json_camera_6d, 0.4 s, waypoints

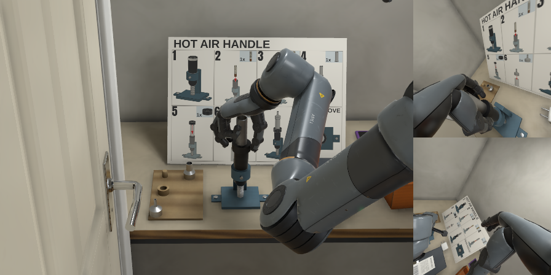R 295 -285 1296, 1 85 52, -54 -43 72, 96, tips 17 -13 122, 29 106 123, 6 107 125, -18 107 121. L 72 9 1447, 2 85 53, 88 24 -41, 45, tips 17 -16 123, 26 -77 124, 6 -78 124, -13 -40 66. Camera 909, -1 -85 -52
{"right": {"position": [0.295, -0.285, 1.296], "rotation": [-0.838, 0.289, -0.462, -0.545, -0.433, 0.718], "gripper": 0.096, "thumb": [0.017, -0.013, 0.122], "index": [0.029, 0.106, 0.123], "middle": [0.006, 0.107, 0.125], "ring": [-0.018, 0.107, 0.121]}, "left": {"position": [0.072, 0.009, 1.447], "rotation": [0.475, -0.472, 0.742, 0.880, 0.235, -0.413], "gripper": 0.045, "thumb": [0.017, -0.016, 0.123], "index": [0.026, -0.077, 0.124], "middle": [0.006, -0.078, 0.124], "ring": [-0.013, -0.040, 0.066]}}

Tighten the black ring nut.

{"right": {"position": [0.295, -0.284, 1.296], "rotation": [-0.838, 0.289, -0.462, -0.545, -0.433, 0.718], "gripper": 0.096, "thumb": [0.017, -0.013, 0.122], "index": [0.029, 0.106, 0.124], "middle": [0.006, 0.107, 0.125], "ring": [-0.018, 0.107, 0.121]}, "left": {"position": [0.072, 0.007, 1.448], "rotation": [0.056, -0.527, 0.848, 0.998, 0.021, -0.053], "gripper": 0.045, "thumb": [0.017, -0.016, 0.123], "index": [0.026, -0.078, 0.124], "middle": [0.006, -0.078, 0.125], "ring": [-0.013, -0.040, 0.067]}}
